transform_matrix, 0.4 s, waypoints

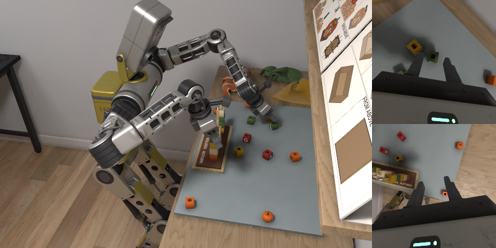R 409 -276 276, 34 16 -93, 42 -91 0, 47. L 584 166 85, 53 35 -77, 56 -83 0, 47. Base. Camera 549 -1208 1027, -20 78 -59, 97 22 -4
right matrix: 0.841 0.421 0.340 0.409 0.390 -0.907 0.158 -0.276 0.375 0.000 -0.927 0.276; gripper: 0.047
left matrix: 0.640 0.556 0.530 0.584 0.429 -0.831 0.354 0.166 0.637 0.001 -0.770 0.085; gripper: 0.047
base: 0.000 0.000 0.000

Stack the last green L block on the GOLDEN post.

right matrix: 0.841 0.421 0.340 0.409 0.391 -0.907 0.158 -0.276 0.375 0.000 -0.927 0.276
left matrix: 0.629 0.568 0.531 0.601 0.436 -0.823 0.364 0.175 0.644 0.003 -0.765 0.034
